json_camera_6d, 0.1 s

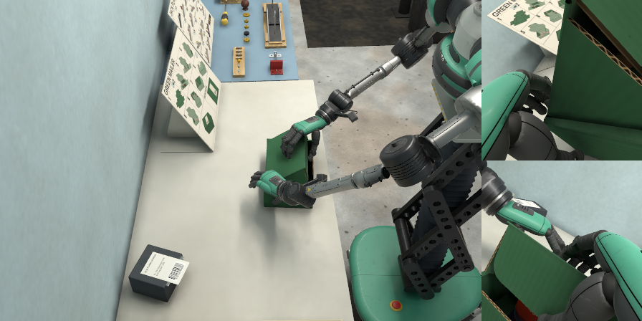R 186 -15 1679, -26 93 25, -86 -11 -50, 69, tips 16 4 124, 21 88 125, 4 87 125, -12 88 121, -28 89 109. L 86 98 1666, -19 46 86, 55 78 -30, 62, tips 15 -9 124, 21 -86 126, 4 -85 125, -12 -86 122, -28 -88 109. Base. Camera 2085, -4 -72 -69
{"right": {"position": [0.186, -0.015, 1.679], "rotation": [0.442, 0.346, -0.827, -0.857, -0.109, -0.504], "gripper": 0.069, "thumb": [0.016, 0.004, 0.124], "index": [0.021, 0.088, 0.125], "middle": [0.004, 0.087, 0.125], "ring": [-0.012, 0.088, 0.121], "little": [-0.028, 0.089, 0.109]}, "left": {"position": [0.086, 0.098, 1.666], "rotation": [0.811, -0.421, 0.406, 0.553, 0.779, -0.295], "gripper": 0.062, "thumb": [0.015, -0.009, 0.124], "index": [0.021, -0.086, 0.126], "middle": [0.004, -0.085, 0.125], "ring": [-0.012, -0.086, 0.122], "little": [-0.028, -0.088, 0.109]}, "base": [0.000, 0.000, 0.000]}

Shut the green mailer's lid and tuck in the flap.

{"right": {"position": [0.185, -0.006, 1.690], "rotation": [0.372, 0.280, -0.885, -0.923, 0.010, -0.385], "gripper": 0.056, "thumb": [0.014, 0.006, 0.124], "index": [0.021, 0.087, 0.125], "middle": [0.004, 0.086, 0.125], "ring": [-0.012, 0.088, 0.121], "little": [-0.028, 0.090, 0.109]}, "left": {"position": [0.086, 0.098, 1.666], "rotation": [0.812, -0.420, 0.406, 0.552, 0.780, -0.296], "gripper": 0.061, "thumb": [0.015, -0.009, 0.124], "index": [0.021, -0.085, 0.126], "middle": [0.004, -0.085, 0.125], "ring": [-0.012, -0.086, 0.122], "little": [-0.028, -0.088, 0.109]}, "base": [0.000, 0.000, 0.000]}
